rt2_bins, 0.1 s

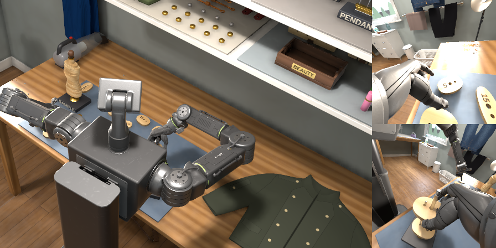R 352 35 243, -41 -13 -90, -30 95 0, 34, tips 13 8 104, 12 70 105, 6 38 53, -8 36 47, -18 35 42. L 330 661 66, 44 24 -86, 48 -88 0, 45, tips 13 1 105, 13 -78 105, 5 -36 62, -8 -34 55, -18 -33 50. Base. Camera -721 -552 1596, 66 29 -70, 50 -86 11

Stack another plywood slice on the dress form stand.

0 128 128 113 128 128 128 196 128 128 128 128 128 128 128 128 128 128 128 128 128 128 128 128 128 128 128 128 128 111 128 128 128 128 128 128 128 128 128 128 128 128 128 128 128 128 128 128
